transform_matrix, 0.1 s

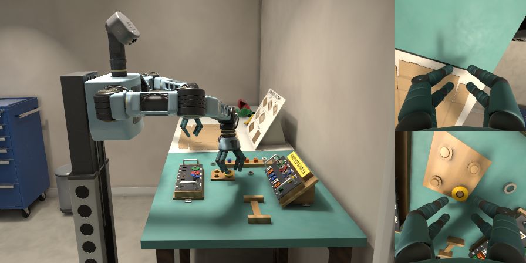R 492 -41 52, 7 -16 -98, 91 41 0, 41, tips 18 -29 131, 19 29 131, -19 29 131, -19 -29 131. L 318 309 111, 0 0 -100, -95 -30 0, 24, tips 19 20 131, 19 -20 131, -19 -20 131, -19 19 131. Base. Camera 394 -1336 561, -3 97 -26, 100 2 -3
right matrix: -0.399 0.914 0.070 0.492 0.900 0.405 -0.161 -0.041 -0.176 -0.001 -0.984 0.052; gripper: 0.041; thumb: 0.018 -0.029 0.131; index: 0.019 0.029 0.131; middle: -0.019 0.029 0.131; ring: -0.019 -0.029 0.131
left matrix: 0.302 -0.953 0.002 0.318 -0.953 -0.302 0.001 0.309 -0.001 -0.003 -1.000 0.111; gripper: 0.024; thumb: 0.019 0.020 0.131; index: 0.019 -0.020 0.131; middle: -0.019 -0.020 0.131; ring: -0.019 0.019 0.131
base: 0.000 0.000 0.000

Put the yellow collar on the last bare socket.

right matrix: -0.398 0.914 0.071 0.492 0.900 0.405 -0.161 -0.040 -0.176 0.000 -0.984 0.047
left matrix: 0.302 -0.953 0.003 0.318 -0.953 -0.302 0.001 0.309 0.000 -0.003 -1.000 0.111; gripper: 0.025; ring: -0.019 0.019 0.130
